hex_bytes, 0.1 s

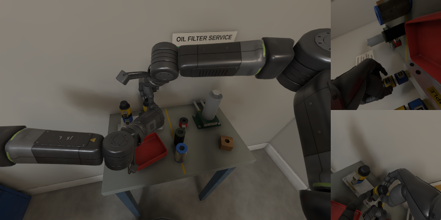R -58 342 396, 0 100 0, -45 0 89, 24, tips 13 28 125, 25 66 125, 7 66 126, -10 43 56, -22 42 51. L -52 375 363, -26 32 91, -96 0 -27, 20, tips 15 -22 124, 16 -71 126, 6 -44 74, -10 -40 66, -21 -39 60. Base. Head -12 38. Camera 1303, 2 70 71, 100 -3 0

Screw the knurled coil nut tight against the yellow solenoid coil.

7FF7FE7E8800800800A907FE7B37FF80385080180183A7FF8027F081C8008008008068037F5800800800CA1800800800800800800800800800800800800800800800800800800800800
